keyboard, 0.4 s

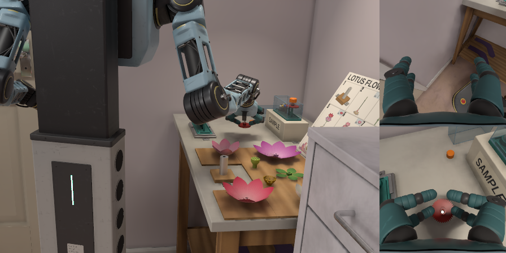R 218 384 1379, 14 71 69, 98 -1 -18, 14, tips 19 -16 107, 19 14 105, -19 22 110, -19 -23 110. L -429 411 1411, 57 57 59, 72 0 -70, 112, tips 19 66 131, 19 -66 131, -19 -66 131, -19 66 131. Base. Camera 1218, 1 29 96, 100 -4 0

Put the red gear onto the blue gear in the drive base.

R> a57 r16 s2 q15 x1
